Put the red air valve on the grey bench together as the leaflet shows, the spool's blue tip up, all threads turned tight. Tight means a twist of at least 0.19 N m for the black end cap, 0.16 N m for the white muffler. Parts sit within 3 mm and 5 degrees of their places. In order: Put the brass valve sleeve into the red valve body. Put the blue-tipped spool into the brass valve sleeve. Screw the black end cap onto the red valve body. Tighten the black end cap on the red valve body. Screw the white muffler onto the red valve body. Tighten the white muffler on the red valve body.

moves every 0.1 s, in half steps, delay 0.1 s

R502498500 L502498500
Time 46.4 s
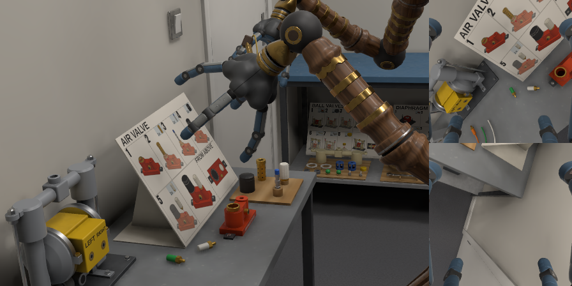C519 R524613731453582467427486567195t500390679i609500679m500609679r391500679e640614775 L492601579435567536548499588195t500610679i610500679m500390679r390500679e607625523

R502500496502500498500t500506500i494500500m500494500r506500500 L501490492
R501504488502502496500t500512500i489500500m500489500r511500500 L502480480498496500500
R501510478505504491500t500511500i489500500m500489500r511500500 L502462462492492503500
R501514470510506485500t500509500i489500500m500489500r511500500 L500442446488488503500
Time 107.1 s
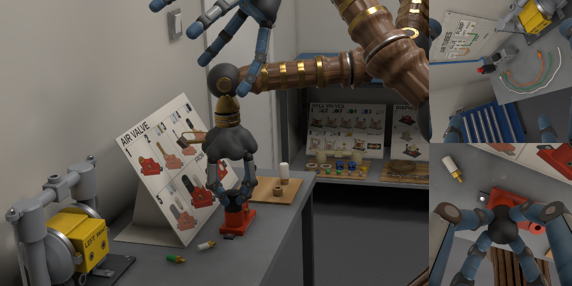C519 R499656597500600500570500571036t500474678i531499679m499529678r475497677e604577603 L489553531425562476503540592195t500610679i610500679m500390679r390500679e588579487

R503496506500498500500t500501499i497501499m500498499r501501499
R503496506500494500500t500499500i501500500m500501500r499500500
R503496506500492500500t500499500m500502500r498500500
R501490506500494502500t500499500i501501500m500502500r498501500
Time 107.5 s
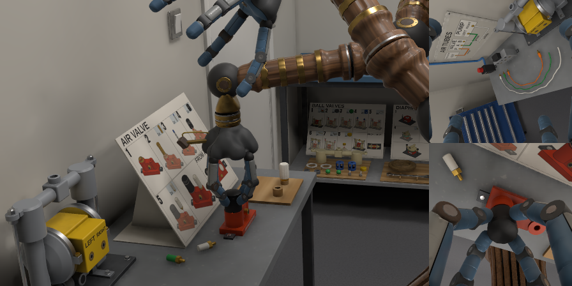C519 R500656598501600500568500573039t500471679i533498679m499530678r474497678e603571601 L489553531425561476503540592195t500610679i610500679m500390679r390500679e588579488

R500474504t500499499i502501500m500503500r497501500
R503456508500492500500t500498499i503501500m500503500r496501500
R508444517500476500500m500501500r497500500e503478492
R520448534500458500500t500498499i500500499m500501500r497500500
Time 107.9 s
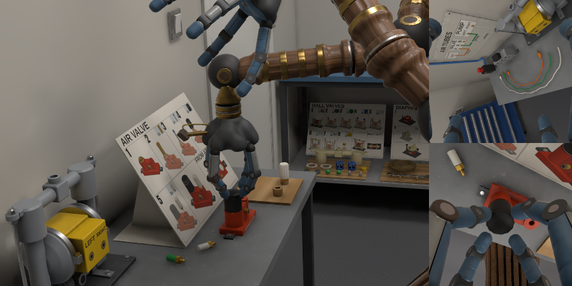C519 R500650599500600500562500578045t500468678i535499679m499533678r470497678e604570600 L489553531425562476503540592195t500610679i610500679m500390679r390500679e589579488

R532464553500440500500t500498500r497501500
R538484564500428500500i499501500m501501501r497502501
R540494564500424500500t500499501
R537498562500422498500e519536510
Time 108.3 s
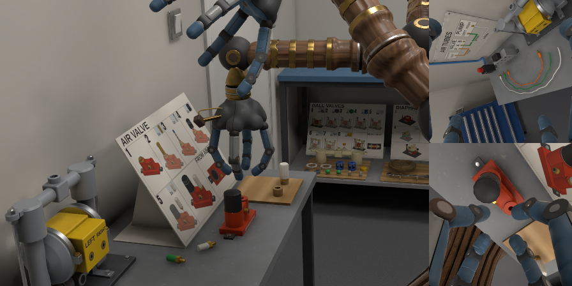C519 R507643610499600500519501598048t500466678i535500679m499534679r467499678e611572598 L490553531425561476503540592195t500610679i610500679m500390679r390500679e589579488

R535500562502420498500e516538512
R535500560502418500500r499501500e516544516
R535500556500416500500
R535500556500416498500
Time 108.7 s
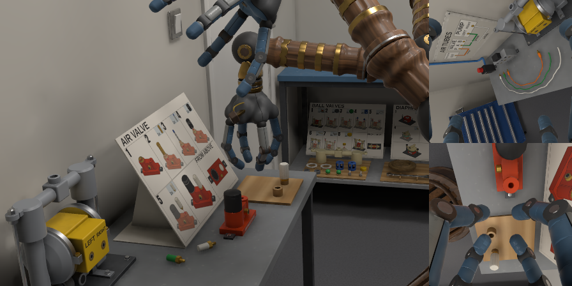C519 R515643623499600500458500591049t500466679i535500679m500534679r466500679e617581601 L489553531425562476503540592195t500610679i610500679m500390679r390500679e589579488

R535500556502418498500
R535500556502418500500
R535500556500416500500e510558537
R537502560500414498500e507558541
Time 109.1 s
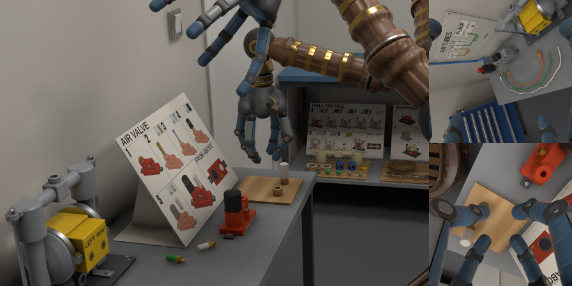C519 R522643635499600500412499547049t500466679i535500679m500534679r466500679e621594608 L489553531425562476503540592195t500610679i610500679m500390679r390500679e589579488

R540502564502412498500e506564552
R540500566502412498500e507568560
R540502566500418498500e508550547
R540508566500424498500e510524521
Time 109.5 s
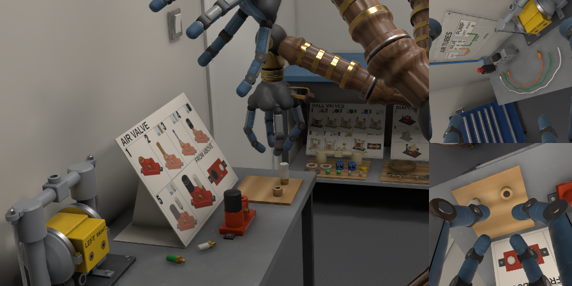C519 R531644649499600500402499482049t500466679i535500679m500534679r466500679e624609619 L489553531425562476503540592195t500610679i610500679m500390679r390500679e589579488

R535522556500436498500e514506502
R527538541500448498500e515498494
R517544526502464498500e514488484
R510542513502482500500e511480477
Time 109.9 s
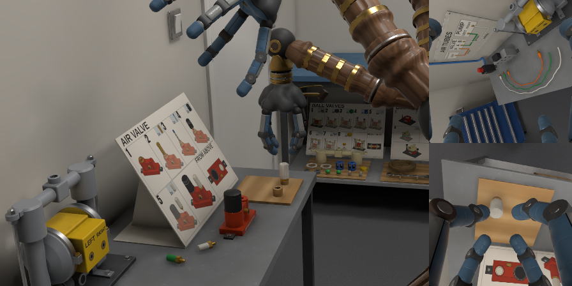C519 R537650660500600499420499440049t500466679i535500679m500534679r466500679e628612622 L490553531425562476503540592195t500610679i610500679m500390679r390500679e589579488

R504526504e506482481
R502508502
hold
hold
R498508502e495492495
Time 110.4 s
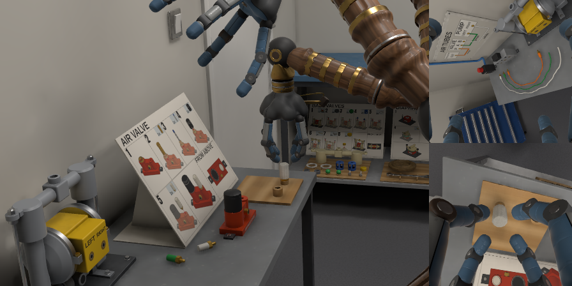C519 R538655660500600500423500436049t500466679i535500679m500534679r466500679e630609618 L489553531425562476503540592195t500610679i610500679m500390679r390500679e589579488

R496516502e492484487
R496522502e491476479
R498526504e493470475
R500524502e495474478
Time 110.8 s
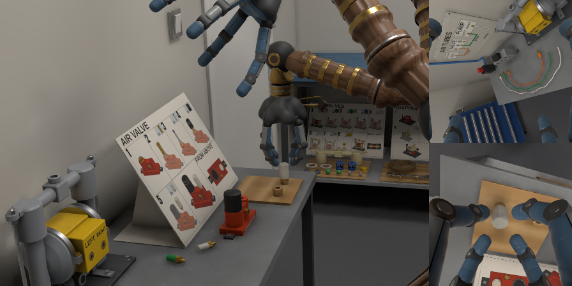C519 R537658661500600500423500436049t500466679i535500679m500534679r466500679e629606616 L489553531425562476503540592195t500610679i610500679m500390679r390500679e589579488

R502518500e498482484
R502510502e499490492
hold
hold
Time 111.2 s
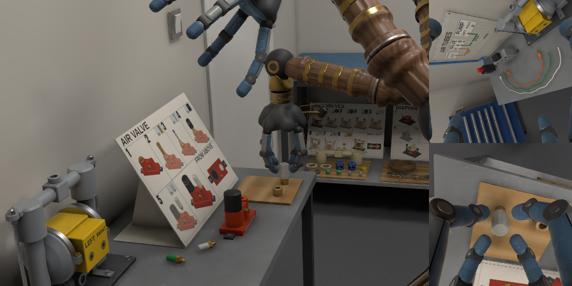C519 R537662661500600500423500436049t500466679i535500679m500534679r466500679e628602612 L489553531425562476503540592195t500610679i610500679m500390679r390500679e589579488

hold
R502498502t500505500i495500500m500494500r504500500
hold
Rt500505500i494500500m500494500r504500501
Rt500505500i494500500m500494500r504500500
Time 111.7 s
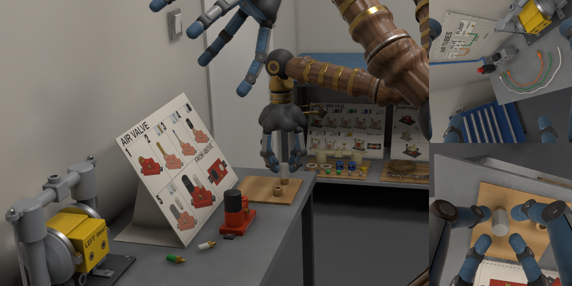C519 R537662661500600500423500436041t500469679i532500679m500530679r468500679e628602612 L489553531425562476503540592195t500610679i610500679m500390679r390500679e589579488

Rt500505500i494500500m500494500r505500500
Rt500505500i494500500m500494500r506500500
Rt500505500i494500500m500494500r505500500
Rt500505500i494500500m500494500r505500500
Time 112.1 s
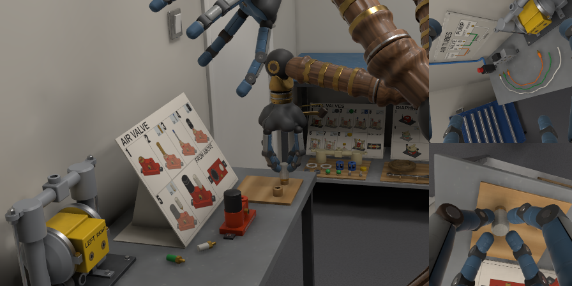C519 R537662661500600500423500436029t500475679i525500679m500524679r473500679e628602612 L489553531425562476503540592195t500610679i610500679m500390679r390500679e589579488

Rt500505500i494500500m500493500r506500500
Rt500500499i496500500m500499499r506500500
Rt500500499i499500499m500499498r506500500
Rt500507497i491500495m500489495r507500496
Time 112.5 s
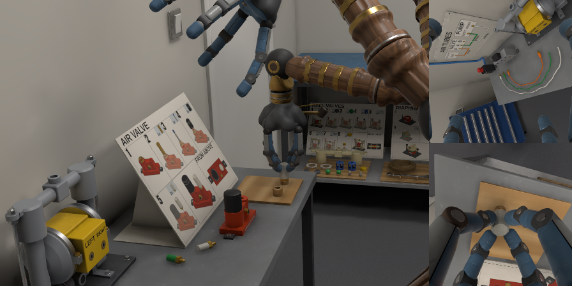C519 R537662661500600500423500436023t500478680i521500681m500521681r478500680e628602612 L489553531425561476503540592195t500610679i610500679m500390679r390500679e589579488

Rt500515493i480500489m500478489r517500490
Rt500517492i476500487m500475487r520500487
R502490502i477500487e493486491
R502474500r520500488e485464474
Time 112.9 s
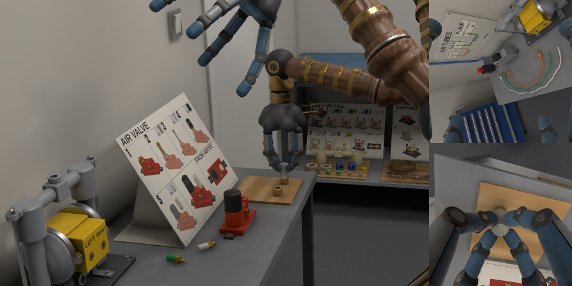C519 R537662661500600500423500436020t500480679i520500679m500520680r480500679e628602612 L489553531425562476503540592195t500610679i610500679m500390679r390500679e589579488

R497460494500492500500e477444460
R492450487500478500500t500517491i476500486m500475485r521500487e476440463
R488448479502466500500t500518490i474500485m501473484r523500486e481460478
R483454474502458500500t500520489i472500482m501471482r525500484e484464482
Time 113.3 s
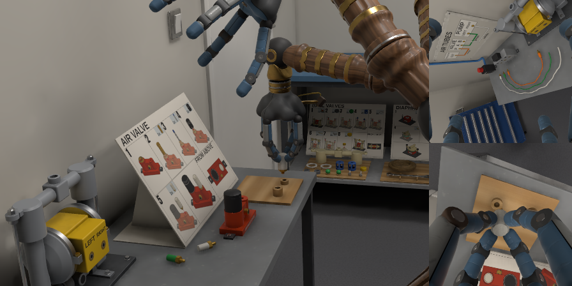C519 R535653658500600499431499428020t500480679i520500679m500520680r480500679e624592605 L489553531425562476503540592195t500610679i610500679m500390679r390500679e589579487

R476464465500448500500t500521488i469500481m501468480r528500482e484468484
R469472455500436500500e487488495
R464480448500426500500i470500480e489506505
R461488440500414500500e485488496
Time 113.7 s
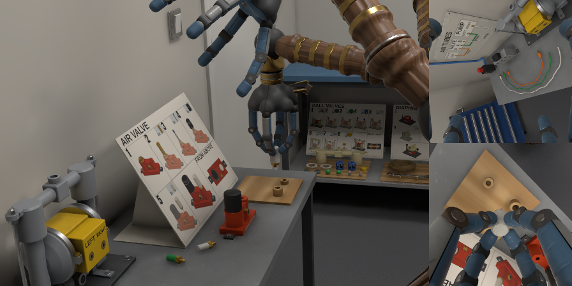C519 R529646650500600500468500405020t500480679i520500679m500519680r480500679e622586603 L489553531425561476503540592195t500610679i610500679m500390679r390500679e589579488

R459494438500406500500e484488498
R456496435498404502500e483510510
R456498433498402502500e480522516
R454500431498400500500e474520519
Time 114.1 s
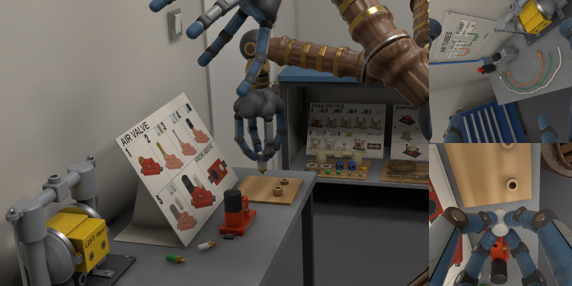C519 R519645635500600501539500408020t500480679i520500679m500519680r480500679e618586603 L489553531425562476503540592195t500610679i610500679m500390679r390500679e589579488

R451500429498406500500e468514518
R451502427498416502500e466508516
R461506438498436502500e469502512
R473508457496460502500
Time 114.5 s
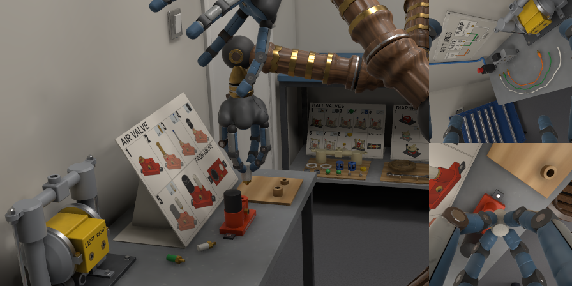C519 R508645619501600502589500454020t500480679i520500679m500519680r480500679e611589607 L489553531425562476503540592195t500610679i610500679m500390679r390500679e589579488

R485508478496482502500
hold
R502500502498500502500
hold
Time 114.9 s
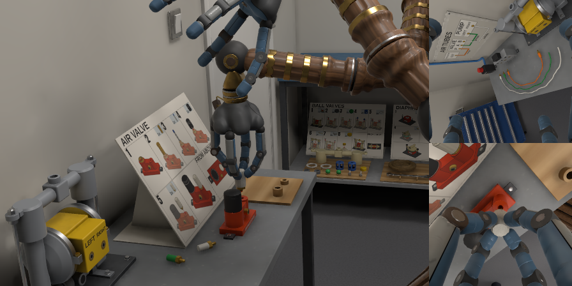C519 R505647614500600501594500466020t500480679i520500679m500519680r480500679e609589608 L489553531425561476503540592195t500610679i610500679m500390679r390500679e589579488

R502498502498500500500
hold
hold
R502500504
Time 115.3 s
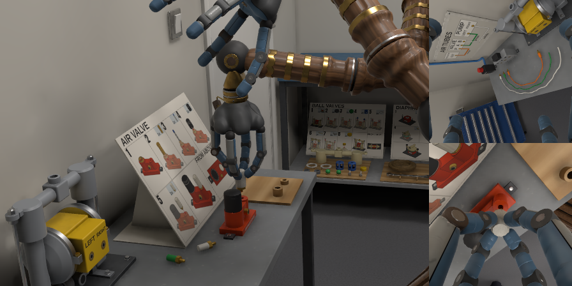C519 R505647614500600500594500466020t500480679i520500679m500519680r480500679e609590608 L489553531425562476503540592195t500610679i610500679m500390679r390500679e589579488

R502502504
R502504504
R502506502
R502508502
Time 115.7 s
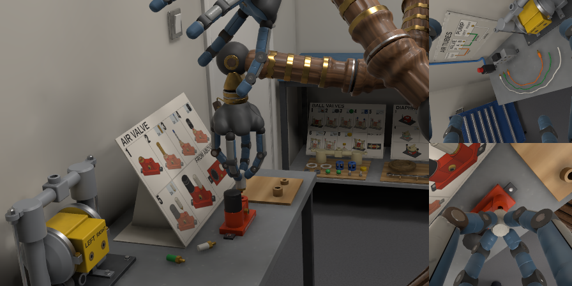C519 R505648614500600500594500466020t500480679i520500679m500519680r480500679e609590609 L489553531425562476503540592195t500610679i610500679m500390679r390500679e589579488

R502508502
R502508502
R502506502
R502506502
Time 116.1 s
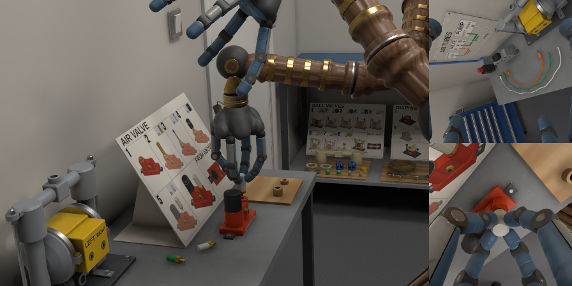C519 R505650614500600500594500466020t500480679i520500679m500519680r480500679e609591609 L489553531425562476503540592195t500610679i610500679m500390679r390500679e589579488

R502508502
R502508502
R502506502m502469481
R502504502
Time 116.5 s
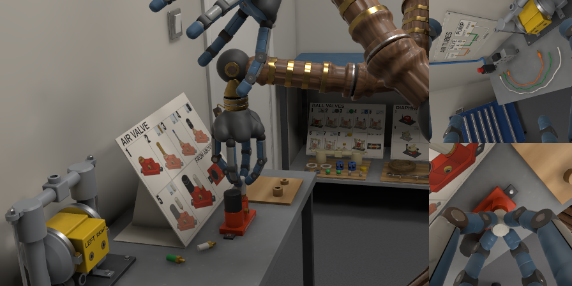C519 R505652614500600500594500466020t500480679i519500679m500519680r480500679e609592610 L489553531425562476503540592195t500610679i610500679m500390679r390500679e589579488

R502498502
hold
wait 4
R502500502500504500500
R502502500500514500500
